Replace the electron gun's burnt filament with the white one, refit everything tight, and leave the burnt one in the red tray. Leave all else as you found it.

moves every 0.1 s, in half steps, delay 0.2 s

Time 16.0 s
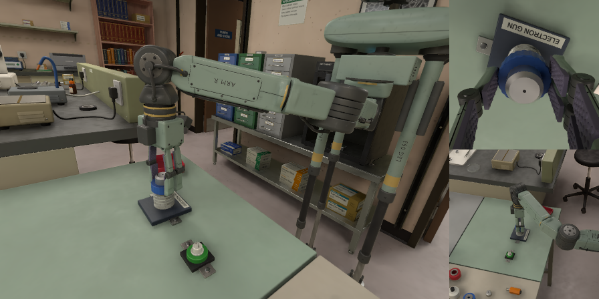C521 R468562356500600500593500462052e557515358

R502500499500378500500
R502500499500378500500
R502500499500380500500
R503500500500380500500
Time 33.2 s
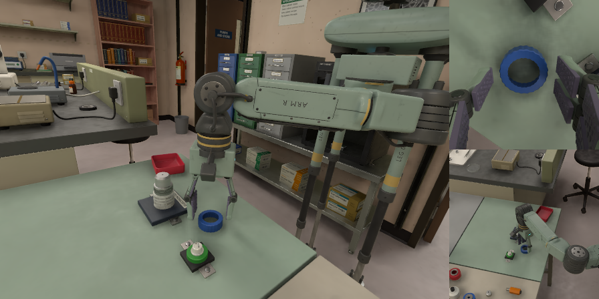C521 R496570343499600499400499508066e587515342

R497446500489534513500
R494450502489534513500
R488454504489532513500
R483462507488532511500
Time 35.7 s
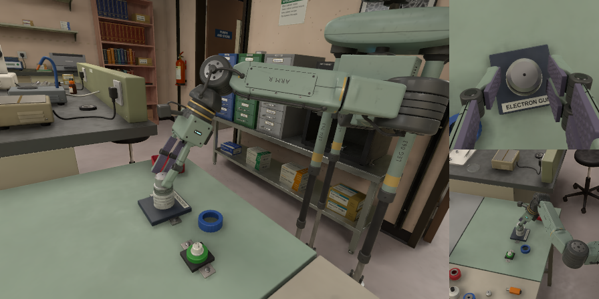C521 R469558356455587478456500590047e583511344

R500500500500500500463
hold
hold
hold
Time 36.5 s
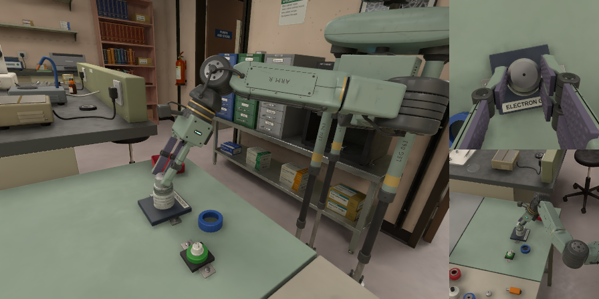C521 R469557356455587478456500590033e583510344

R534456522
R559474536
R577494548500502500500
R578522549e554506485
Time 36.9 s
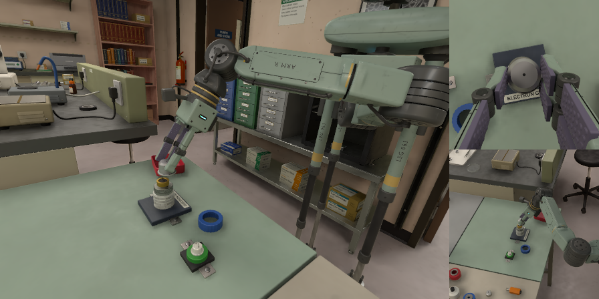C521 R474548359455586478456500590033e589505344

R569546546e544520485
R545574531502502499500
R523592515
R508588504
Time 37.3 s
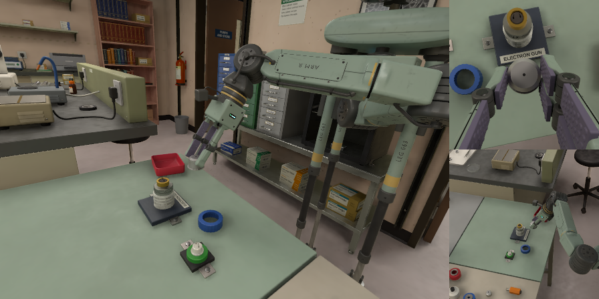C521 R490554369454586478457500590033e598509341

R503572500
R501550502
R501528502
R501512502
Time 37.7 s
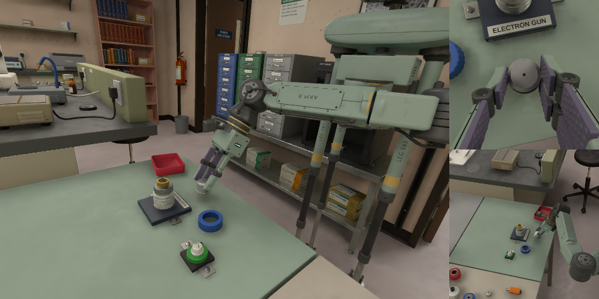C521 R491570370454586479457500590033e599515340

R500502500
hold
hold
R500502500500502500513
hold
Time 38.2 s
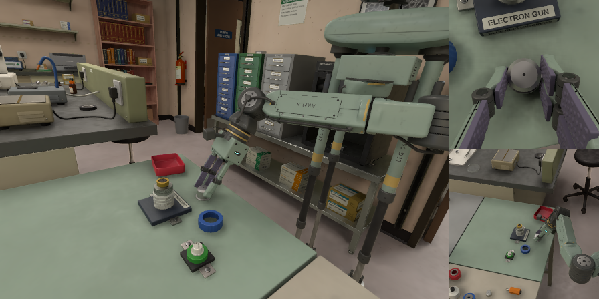C521 R492574371454586479457500590033e598517339

hold
hold
hold
hold
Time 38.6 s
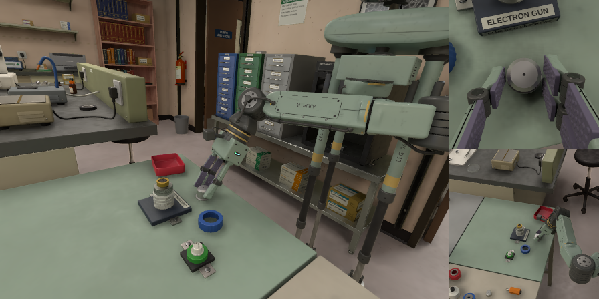C521 R492574371454586479458500591046e599517339

R500486500
R500464500
R499446498502498496500
R499434498505498489500
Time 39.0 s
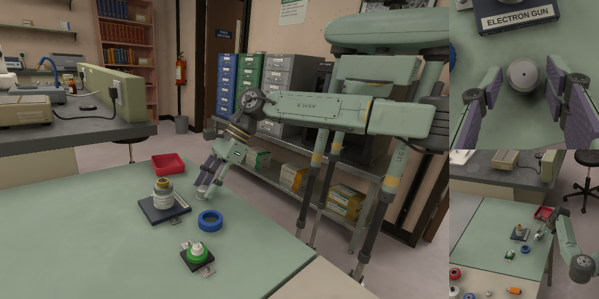C521 R492572371454586479458500591046e599515340

R494430495509500481500
R482432489513500473500
R465446479515498469496
R446462467514498468500
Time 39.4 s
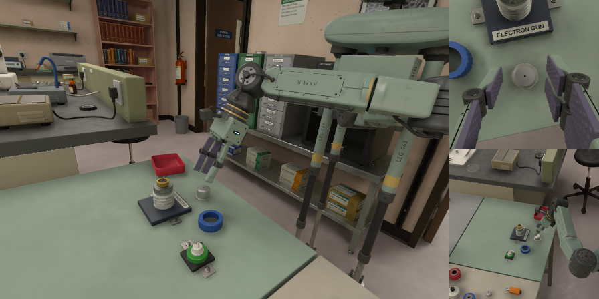C521 R491558370463591483457500590046e593507342

R435480458515498469500
R426492453515498469500
R430506455511498475500
R440522462509498478500
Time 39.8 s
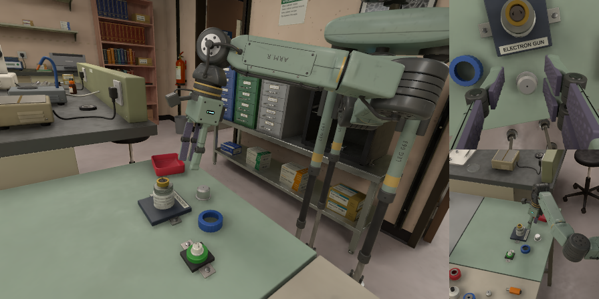C521 R479551362486599494456499590042e572505351

R459536471505498486500
R481544484501500494500
R495538494
hold
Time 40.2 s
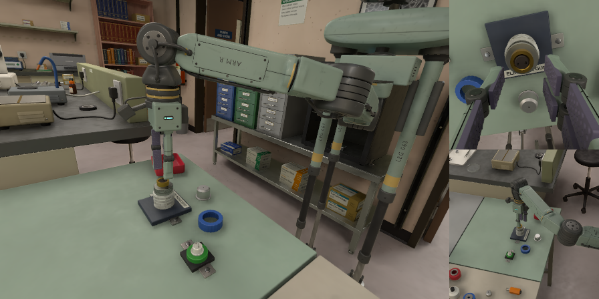C521 R468556356500600501456499590042e557509360

hold
R500500500
hold
R502502499500500500460
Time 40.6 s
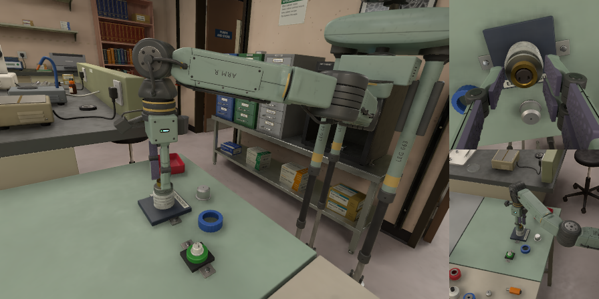C521 R468559355500600500456500590042e557511359

R502500499500500500460
R500500500500500500460
R500500500500500500461
R500500500
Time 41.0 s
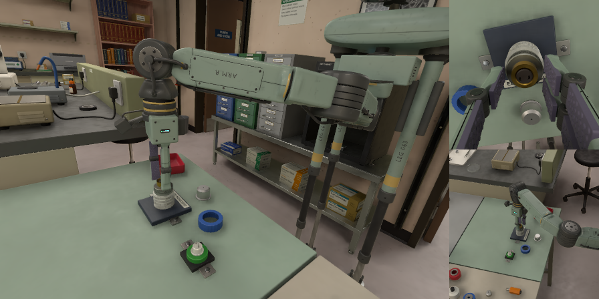C521 R468560355500600500456500590036e558511359

hold
hold
hold
hold
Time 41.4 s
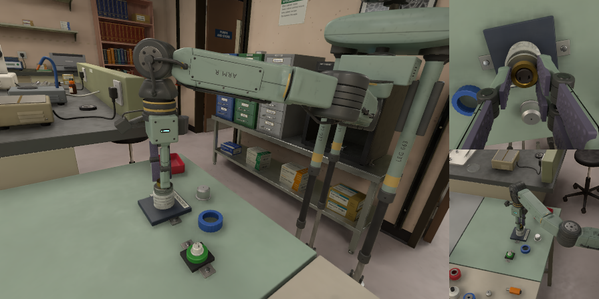C521 R468560355500600500456500590026e558511359

hold
R500490500
R500472500
R498458511
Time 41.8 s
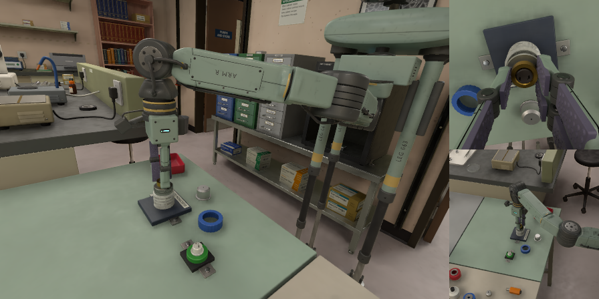C521 R468559355500600500456500590026e558510359

R498458534
R498470561
R497484584
R497506594
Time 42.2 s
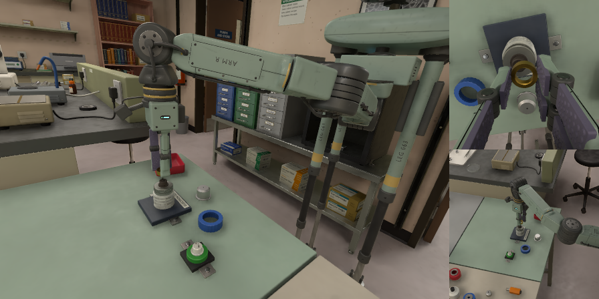C521 R468552360500600500456500590026e557506361

R497532591
R497558574
R498582541
R500590517
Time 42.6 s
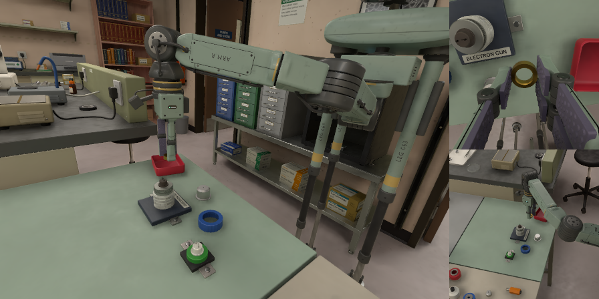C521 R467555379500600500456500590026e555508363

R501580504
R500562500
R500540500
R500520500
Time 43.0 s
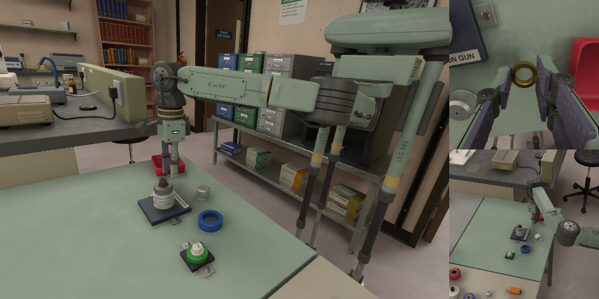C521 R467572383500600500456500590026e555516361

hold
R500502500
hold
hold
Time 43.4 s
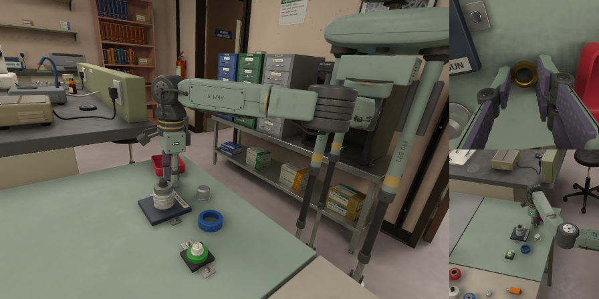C521 R467576383500600500456500590026e555517360

R500502500500500500514
hold
hold
hold
hold
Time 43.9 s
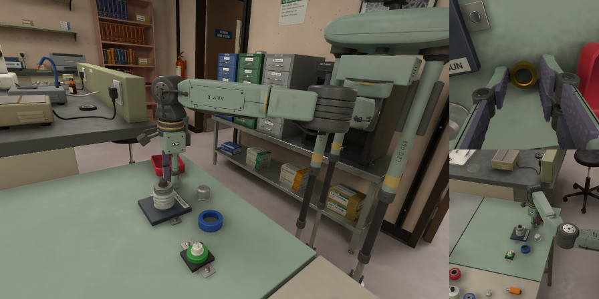C521 R467576383500600500456500590040e555517360

hold
R500488500
R500462500
R499434498
R499412496
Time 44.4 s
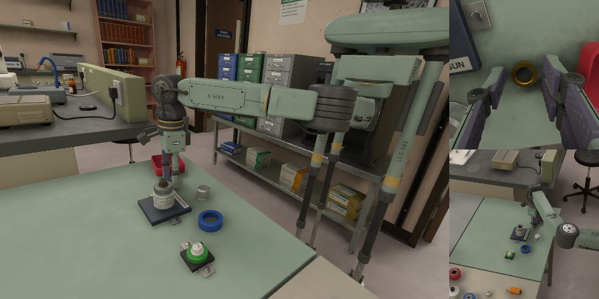C521 R467573383500600500456500590040e555515360

R501408482500500500492
R503418453
R503444426
R502472404
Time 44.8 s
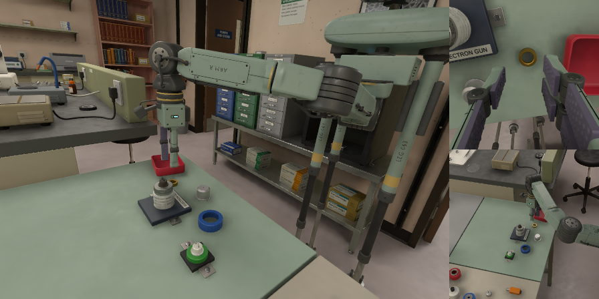C521 R467555378499600500456499590035e556507362

R502498402
R503520416
R502532439
R502542472
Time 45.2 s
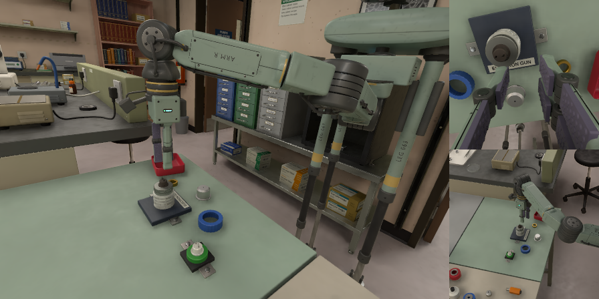C521 R468553359500600501456499590032e557507361

R500538493
R500520500
hold
hold
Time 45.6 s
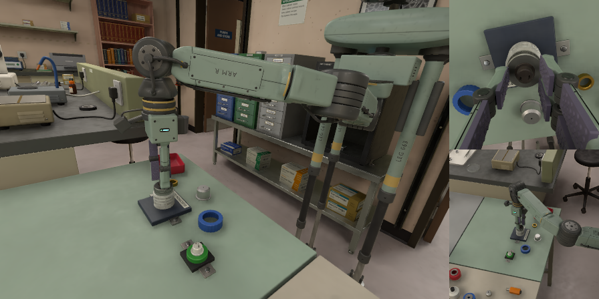C521 R468560355500600501456499590032e558510359

hold
R498500501500500500468
hold
R500500500
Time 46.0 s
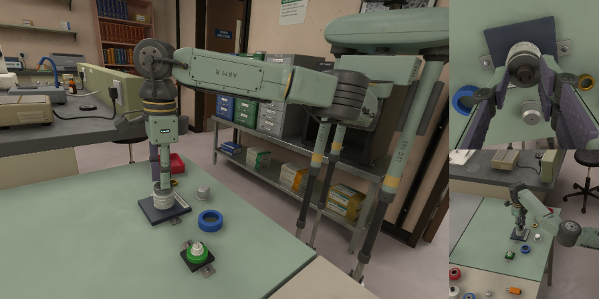C521 R468560355500600500456500590030e558510359

hold
hold
hold
hold
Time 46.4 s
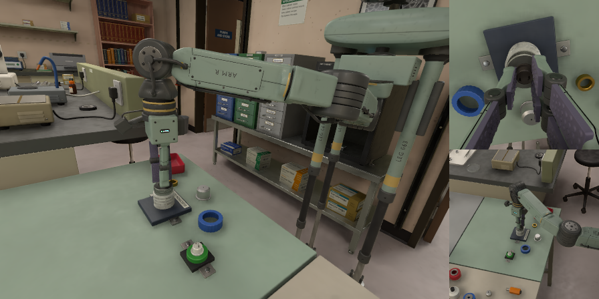C521 R468560355500600500456500590015e558510359

hold
R500496500
R500488500
R500478500
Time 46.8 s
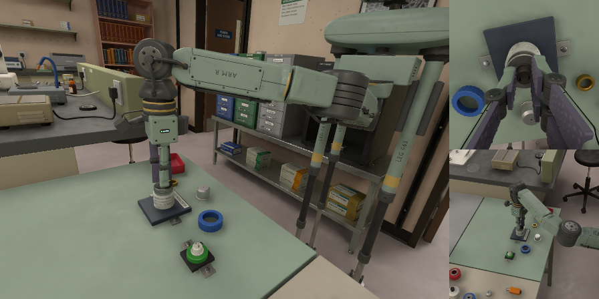C521 R468560355500600500456500590015e558510359

R500468500
R500452500
R501432502
R501432502
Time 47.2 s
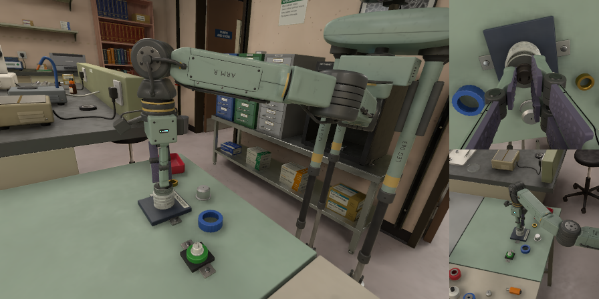C521 R468558355501600501456499590015e557509360

R501472502
hold
hold
hold
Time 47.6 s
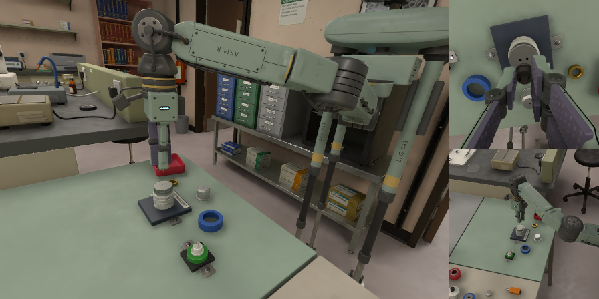C521 R468549355500600500456500590015e557505362

R496500528498506507500
R488502558496512515500
R485498585497516522500e529502476
R483498595496518525500e525508479
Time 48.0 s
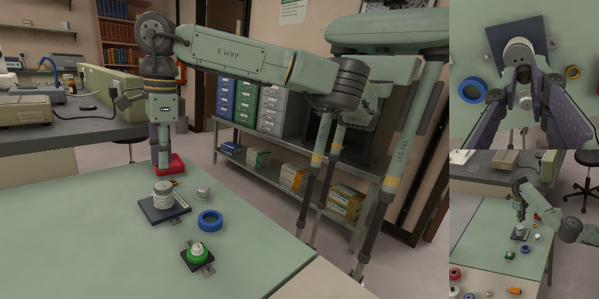C521 R467550361494600499460499592015e559505360

R481504599495518526500
R480510601495518526500
R482520600493518525500
R482530597494518522500
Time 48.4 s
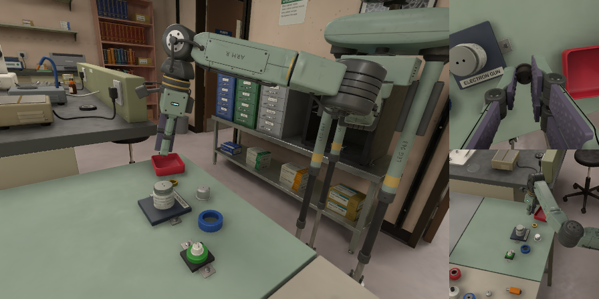C521 R463550379478597496471497596015e562506357

R482544590495516521500
R484552583494514519500
R488548568495510516500
R492538553495508511500
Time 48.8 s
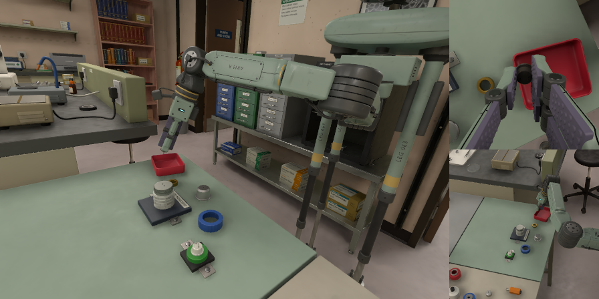C521 R459559402460592495484499599015e560509358

R496522528
R497508510500502503500
hold
hold
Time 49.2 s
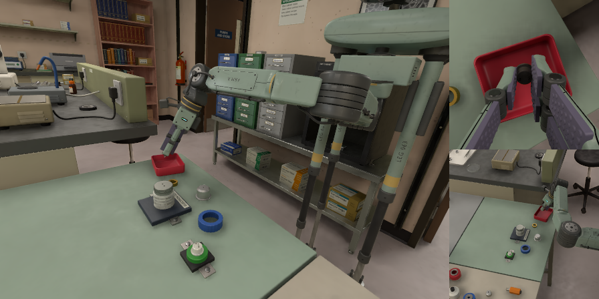C521 R458564409455589495488500599015e558511359

R502500499
hold
R500512500
R500536500
R500548500
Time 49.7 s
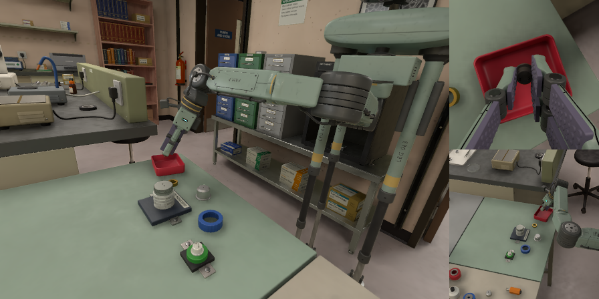C521 R458565409455589495488500599015e558511358

R500540500
R500522500
hold
hold
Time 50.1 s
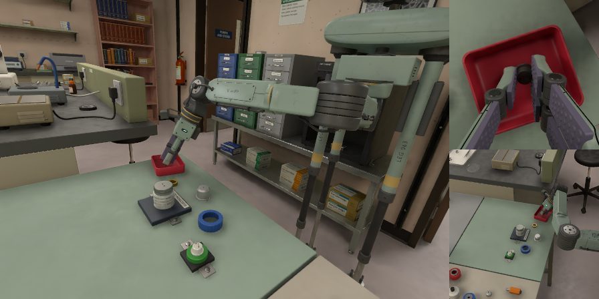C521 R458573409455589495488500599015e558515358

hold
R500500500
R500502500
R500504500
R500506500
R500500500
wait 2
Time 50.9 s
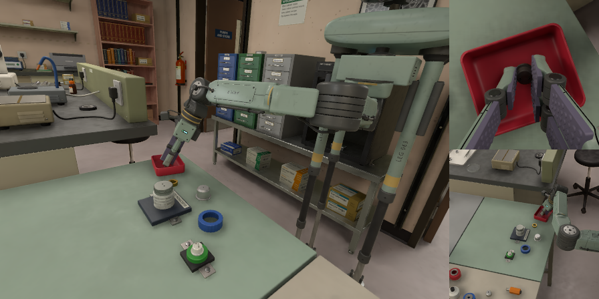C521 R458573409454589494488500599015e558515358

hold
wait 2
R500500500500500500514
hold
hold
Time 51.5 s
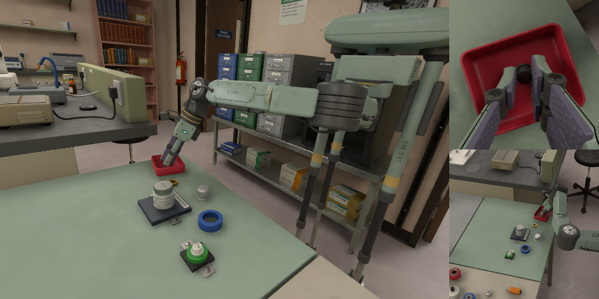C521 R458573409455589495488500599015e558515358

hold
hold
hold
R500490500
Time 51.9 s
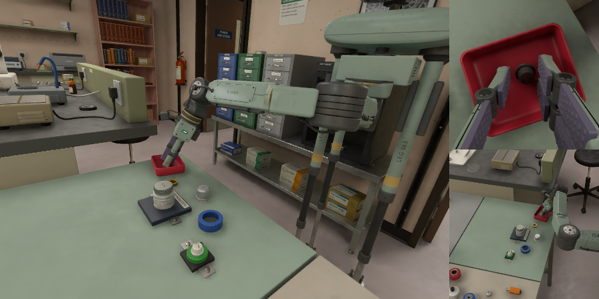C521 R458573409455589495488500599029e558515358

R500468500
R501444494500498497500
R507426482502496493500
R514426465506492488500
R524446435507490485500
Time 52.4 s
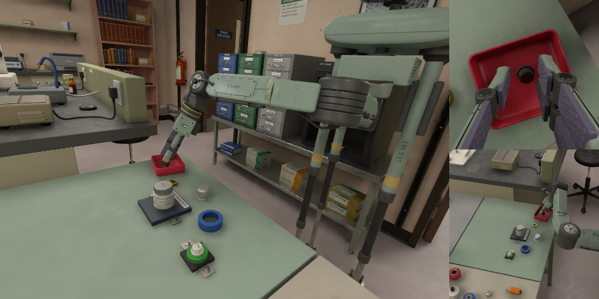C521 R458565408456590495487500599029e559510358

R533472414505490486500
R537490401505490486500
R538498403505492486500
R538502400503492488500
